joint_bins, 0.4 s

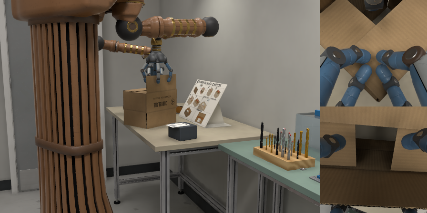R joints 29 92 -92 117 90 -87 131, 549 -7 292, 0 0 -100, 74 -68 0, 124, tips 0 -69 179, 69 0 179, -1 74 179, -69 0 179. L joints 37 84 -98 79 125 -86 36, 659 103 245, -47 -43 -77, -88 15 46, 16, tips 0 20 179, 20 0 179, 1 -16 177, -16 2 177. Torso joints 464. Base. Camera -1072 -1420 467, 75 64 -16, 65 -76 0

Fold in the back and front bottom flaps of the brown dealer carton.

128 128 128 128 128 128 129 141 128 128 128 128 128 128 129 125 128 128 128 128 128 129 129 128 128 127 128 40 128 128 128 128 128 128 127 125 129 126 127 129 128 128 128 128
